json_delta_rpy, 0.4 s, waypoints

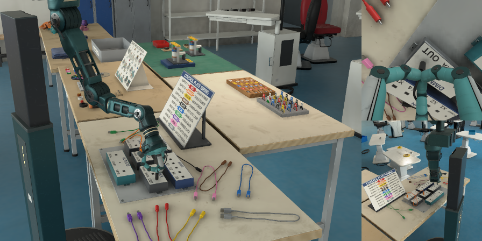R 211 -488 903, 6 -4 -100, 11 99 -4, 0, tips 0 -9 137, 5 3 135, -8 5 137. Base. Camera -607 -1788 1744, 54 75 -37, 81 -58 0

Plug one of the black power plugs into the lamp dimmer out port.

{"arm": {"position": {"x": -1.8, "y": 2.8, "z": -6.8}, "rotation": {"roll": 2.7, "pitch": 3.6, "yaw": 0.1}, "grip": 0.01, "thumb": {"thumb_x": 0.0, "thumb_y": 14.0, "thumb_z": -10.8}, "index": {"index_x": -14.0, "index_y": -8.0, "index_z": -13.0}, "middle": {"middle_x": 19.0, "middle_y": -11.0, "middle_z": -17.0}}}
